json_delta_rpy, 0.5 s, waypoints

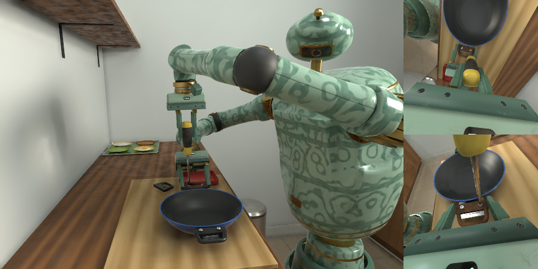R 468 -73 71, 5 82 -57, 100 -7 -1, 71. L 491 -74 236, -2 -2 -100, 100 -5 -2, 29. Base. Camera 621 698 384, -22 -96 -19, -97 22 -1

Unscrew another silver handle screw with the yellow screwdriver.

{"right": {"position": {"x": 0.4, "y": 0.5, "z": -0.6}, "rotation": {"roll": 0.0, "pitch": -0.1, "yaw": 0.4}, "grip": 0.56}, "left": {"position": {"x": -1.6, "y": 0.9, "z": 9.0}, "rotation": {"roll": -0.1, "pitch": 0.1, "yaw": -11.5}, "grip": 0.00}, "base": {"forward": 0.2, "left": 0.2, "turn_left": 0.0}}
